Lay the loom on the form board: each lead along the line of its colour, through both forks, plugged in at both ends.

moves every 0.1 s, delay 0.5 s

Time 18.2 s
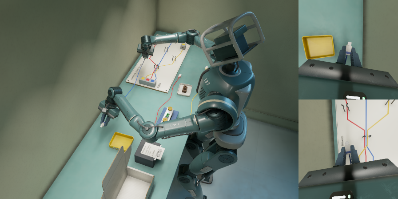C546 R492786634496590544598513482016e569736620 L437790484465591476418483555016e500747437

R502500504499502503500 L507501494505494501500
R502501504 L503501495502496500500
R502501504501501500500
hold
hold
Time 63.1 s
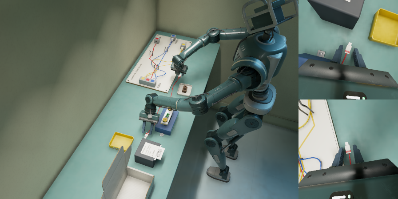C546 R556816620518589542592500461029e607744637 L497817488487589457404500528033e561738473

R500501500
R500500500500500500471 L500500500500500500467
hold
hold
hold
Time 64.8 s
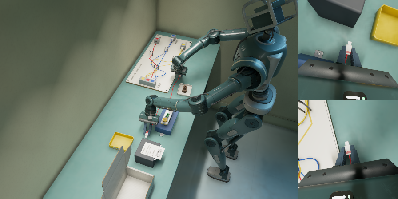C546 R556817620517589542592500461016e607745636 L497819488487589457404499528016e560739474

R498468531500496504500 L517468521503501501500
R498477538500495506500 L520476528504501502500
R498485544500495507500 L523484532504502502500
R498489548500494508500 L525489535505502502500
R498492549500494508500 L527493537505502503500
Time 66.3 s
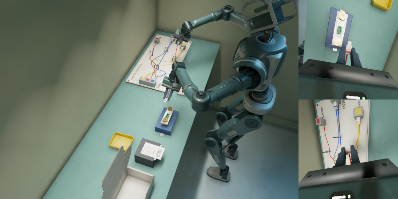C546 R552785676479589540594530485016e634724678 L527786530473593477408482534016e561728470

hold
hold
B502497503
B504492508
B507487514
B510481519
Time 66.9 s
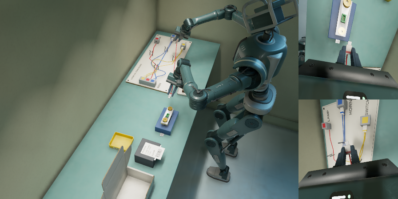C546 R552785684473588540593534489016e639725681 L532786537471594480409479535016e559729474

B513476524
B515472529
B517470533
B519467535
B520465537
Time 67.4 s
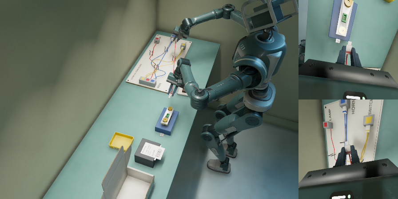C546 R548785685471588539594534491016e637725684 L533786538471594479408479533016e561729475

B520464538
B520464538
B520464538
B519466536
B518468534
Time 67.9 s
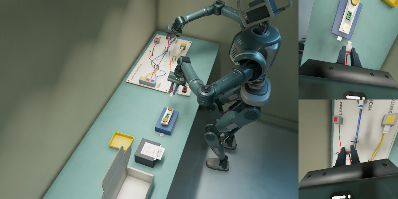C546 R533785689467588535594534502016e622725697 L535786541474594476405479522016e569729482

B515472530
B513475526
B511480521
B508485516
B505491510
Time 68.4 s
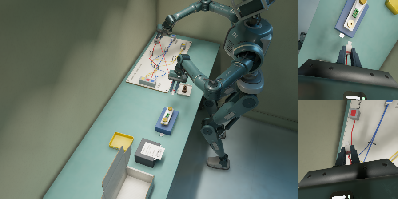C546 R515785692463588530593534515016e601725712 L537786545478594473403479508016e579729491

hold
hold
hold
hold
hold
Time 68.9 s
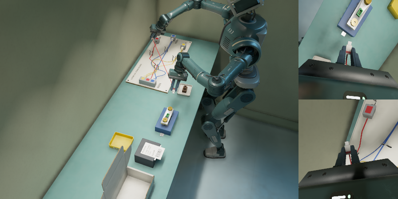C546 R504785692460588527591534523016e587725720 L538786548480594471402479500016e585729498

R498506501500500500500 L498506501500500500500
R497513502 L497514501
R494524503 L494526501499501500500
R492531504501500499500 L492534501
R493534505501500498500 L492535501499501499500
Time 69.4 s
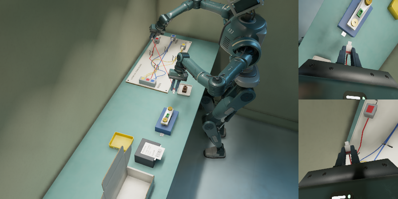C546 R503785691460588527591534523016e586725720 L538786547480594471402479500016e585729498

R495532504501500498500 L494531499499501498500
R498528503501500497500 L497525498500501497500
R500524501501500496500 L499521498500500496500
R501523501501500496500 L499518497499500495500
R501522501501500496500 L500517497499500495500
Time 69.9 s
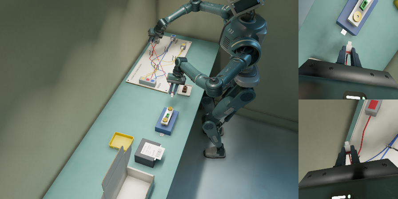C546 R500796693461588527591533523016e585730718 L536797549480594471402479501016e583733500

R501519501501500496500 L500514498
R500513501501500497500 L500511498499500497500
R500508501 L499506499
L498503500
L499501501
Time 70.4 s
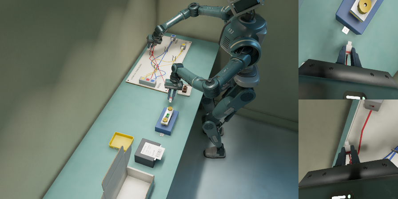C546 R500810693467590528593527524016e582737713 L534808550486595471401486502016e581738504

L499501502
L499500503e497497502
R500500500 L499500503
R501500501500501500500 L498500504
R503500503500503500500 L498500506
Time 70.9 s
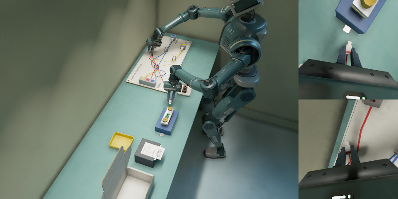C546 R500815693470591529594524525016e581741709 L534812550489595471401489502016e579740506

R509499508500506499500 L497500513500499500500
R515499514500510498500 L496501519499498500500
R521499519500514497500 L495502525498498500500
R524499523500517496500e507494512 L494502529498498500500
R526499524500518496500 L494502531498497500500
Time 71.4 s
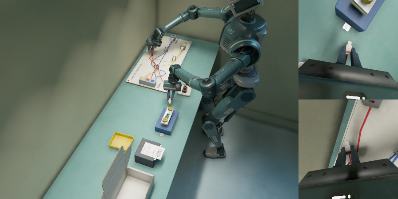C546 R500815694470591529594524524016e581741709 L534812552489595470401489502016e578740507

R527499525500519496500 L493502531498497500500
R528500524500519496500 L493502531498498500500
R527499524500518496500 L493501531498498500500
R526499523500518496500 L494501531498498500500
R524499521501518496500 L494501531498498501500
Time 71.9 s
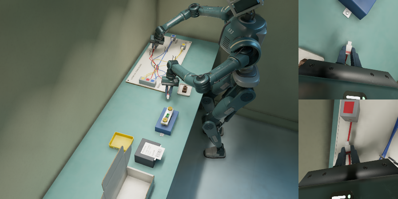C546 R509814703482592535598519501016e583739714 L531813564490594468401489499016e571742516

R517500511501515497500 L494499532498501501500
R508500500500512498500 L494496535499505500500
R497500487500508499500 L494492537500509500500
R489500478500505499500 L494491537500511500500
R485499478499502499500 L490492534500512499500
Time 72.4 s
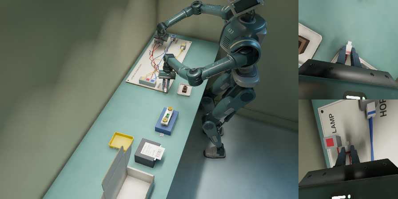C546 R523814716501592538594513468016e589738722 L527814580492593463401490495016e564745534

R484499484498498498500 L484493530500513498500
R483499493498493497500 L476496524499513497500
R482499500497490497500 L469499518499513496500
R482499505496488497500 L467502513499513495500
R483498507496489497500 L468503511500513496500
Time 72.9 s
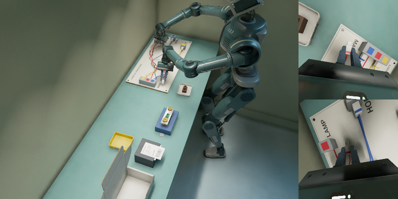C546 R524814712510592538587510452016e586739718 L524811599487592463401490508016e560745551

R485498509497491498500 L474507508502512497500
R489498509498494499500 L482510504503510497500
R494499507 L490510501502507498500
R498500505499499500500 L496506499502504499500
R500501504 L499503498
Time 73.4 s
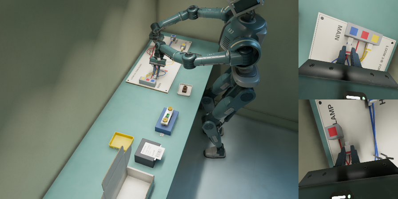C546 R515813710510593534594502466016e580740709 L509810610486593465405498531016e560743568

R501500503 L499501497
R501500502
hold
L500500499
hold
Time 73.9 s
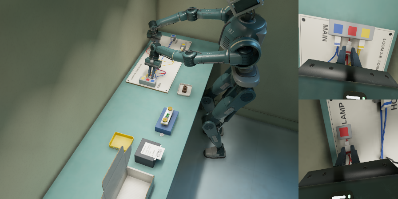C546 R511813714510594532596499473016e578741704 L502814611485595471410500544016e561744575

hold
hold
R499500501499501500500 L499500499
R498500502 L497501497499501499500
R499501502 L497501497
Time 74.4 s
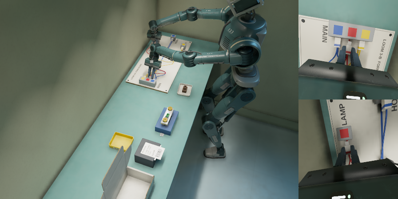C546 R511813715510594532596499473016e578741704 L502814610486595471410500543016e561744575

R500501502 L499500498
R501500503 L499500498
R501499503 L499500497
R502499502 L500499497
R502498502 L500498496
R503498502 L500498496
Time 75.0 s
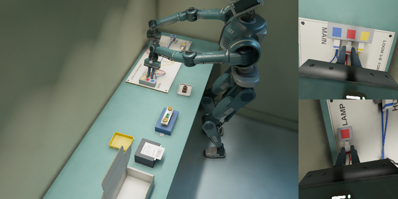C546 R510813715510595531596499472016e578741703 L501814610486595470410501544016e561744575

R503497502 L501498496
R503498503503501499500 L500499495497499501500
R503499505506503498500 L499500494494497503500
R502500508510505496500 L496501492490495504500
R502501510511506495500 L495502491489493504500
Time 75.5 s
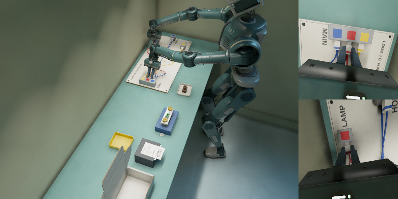C546 R511813716510595530596499472016e578741705 L501814609486595471410501544016e561744574

R503500509509505497500 L495502491492495503500
hold
R503499508
L497500492498499501500
hold
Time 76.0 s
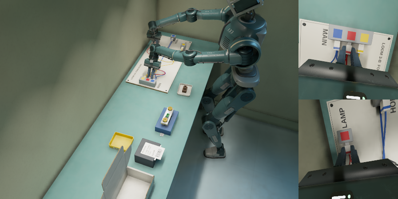C546 R511813717513592537595499468016e577742702 L501814608485592463409501541016e562744577

R503499508 L497500492
R504500511504501498500 L495501488496499502500
R506500516505502498500 L494501484495498502500
R508501521507502497500 L492501479494498503500
R509501525508502497500 L490501475493497503500
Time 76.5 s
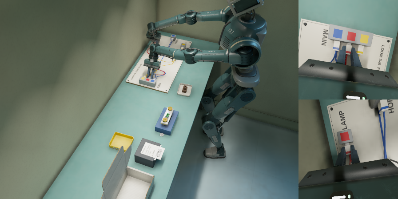C546 R511814717515590540594500466016e575743696 L500815608484590460408501539016e564745583

R510501525 L490501474493497503500
R509501525507503498500 L490502474493497503500
R509501524 L490501475493497503500
hold
hold
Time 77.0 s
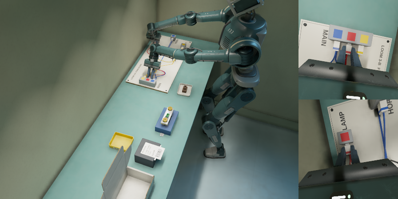C546 R511814717516589542594499466016e575744693 L500815608483589458408501539016e564745583

L491501477
R508501520505502498500 L492501479
R505500514502501499500 L495500486498499501500
R503499506499500500500 L498500493501500499500
R501499501499500501500 L500500499502500499500
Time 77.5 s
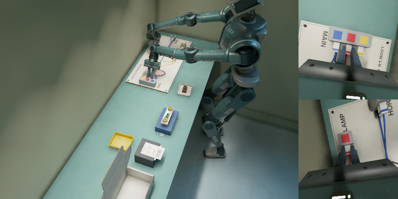C546 R511814718517588544594500465016e574745691 L500815607482588456408501538016e565746585

R499499497499500501500 L502500503501499500500
R499500496 L502500504
hold
hold
R499500498 L501500502
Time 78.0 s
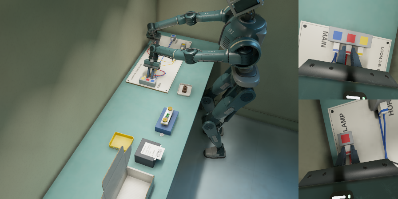C546 R511814718516589542594499466016e575744694 L500815607483589458408501539016e564745583

R500500500500500500512 L501500500501500499512
hold
L500500499500500500500
hold
R500499500 L500499500
R500494500 L500494501
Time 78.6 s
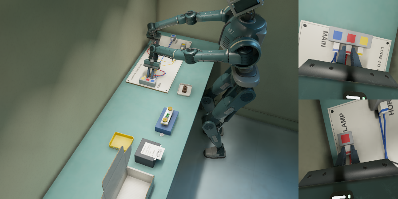C546 R511814718516589542594500465016e575744695 L500815607483589457407501538016e564745583

R500488500 L500488501
R501478500 L501478501501500500500
R502471500500500500503 L503471502503500500507
R505465500500500502500 L508467507507501501500
R508466499501500503507 L514468511510501502518
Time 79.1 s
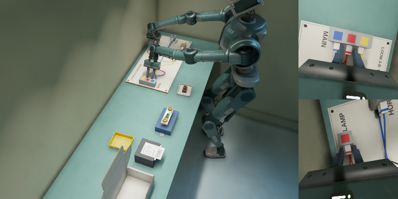C546 R511814718516589542594500465028e575744695 L500815607484589458407501538028e564745582

R511470499501500504500 L518473514513501502500
R512475498501500504505 L520479516515502502517
R513480499501501504500 L521486517515502502500
R512484499501501504505 L521490517514502502518
R512485499502500504500 L520492517514502502500
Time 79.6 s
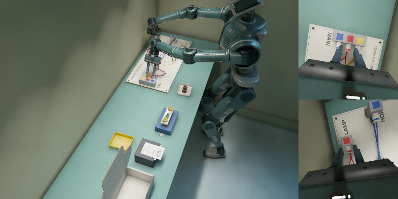C546 R512801718515589542594501466031e578736705 L502803608483591462408498539035e560739573

R512485498502500503506 L520491516515501502517
R512484499501500504500e512488514 L520491516515501502500e500503487
R512485499501500504503 L520491516515502502510e502501481
R512486499501500504500 L520490516514502503500e503504482
R511488499502500503500 L518491514513502502500e503506485
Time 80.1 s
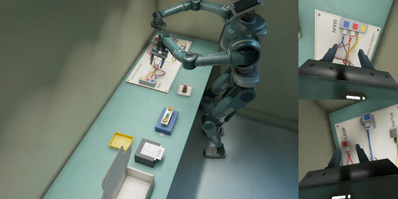C546 R519788718508589545593509465047e585727719 L512792616477596487409484539070e558735557

R508489499501500502500 L513493511510501501500
R506494500501500501500 L509496507507501501500
R502497500500500501500
L501500501
hold
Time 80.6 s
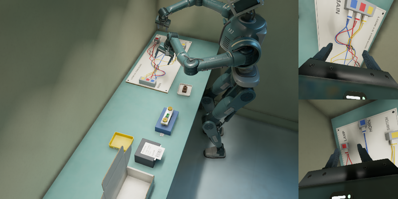C546 R526781718501588547592517466056e592722727 L523787625472595513412469535093e559737546

R500500500
hold
hold
hold
hold
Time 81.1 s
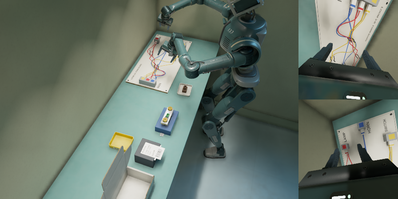C546 R528777718498588548592520466056e594721729 L527785628471593524413464533093e560739543

hold
hold
hold
hold
hold
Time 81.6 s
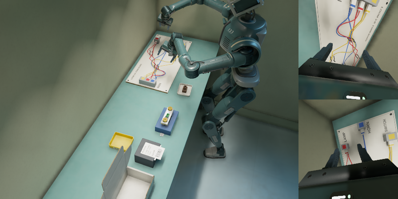C546 R528777718498588548592520466056e594721729 L527785628471593523413464533093e560739543

hold
hold
hold
hold
hold
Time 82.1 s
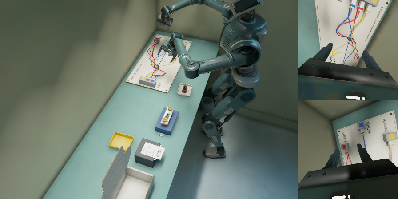C546 R528777718498588548592520466056e594721729 L527785628471593523413464533093e560739543

done
